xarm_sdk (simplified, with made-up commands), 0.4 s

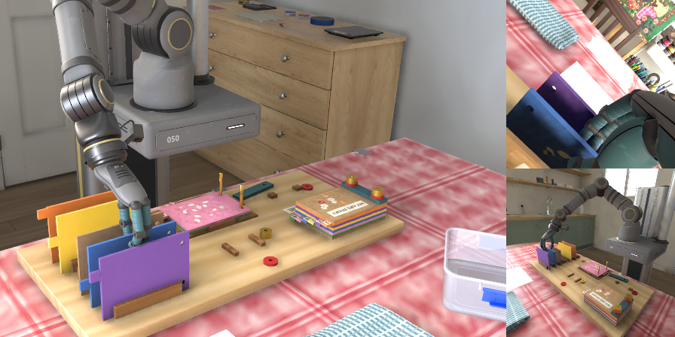R 475 -282 122, 0 0 -100, 100 4 0, 17, tips 12 25 104, 18 54 105, 3 54 105. Base. Camera 1249 -648 600, -73 56 -39, 59 81 4
arm.set_servo_cartesian([475.2, -281.7, 122.0, -179.8, -0.1, 92.1])
arm.set_gripper_position(179)
arm.move_thumb(12.3, 24.5, 104.2)
arm.move_index(17.5, 54.0, 105.3)
arm.move_middle(3.2, 54.3, 104.7)
base.move(0.0, 0.0, 0.0)

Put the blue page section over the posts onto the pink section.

arm.set_servo_cartesian([475.0, -281.0, 118.3, -179.8, 0.0, 92.1])
arm.set_gripper_position(164)
arm.move_thumb(12.3, 26.6, 104.2)
arm.move_index(17.5, 51.5, 105.3)
arm.move_middle(3.2, 52.2, 104.7)
base.move(-0.1, -0.1, 0.0)
